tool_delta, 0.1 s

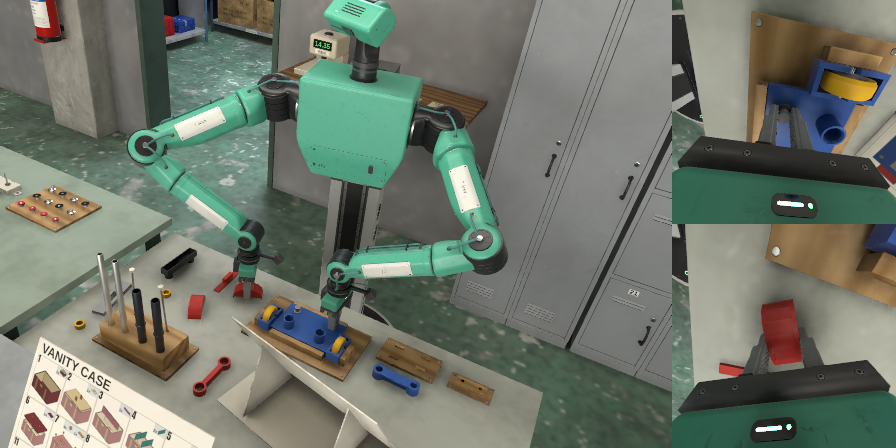R -159 1120 1284, -1 100 0, 1 0 -100, 37. L 106 1089 1134, -1 100 -1, -47 -1 -88, 16. Base. Camera 1141, 6 55 83, 99 -10 0

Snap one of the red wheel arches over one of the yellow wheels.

R500500500500500500490 L500499509500500500484 B500500500
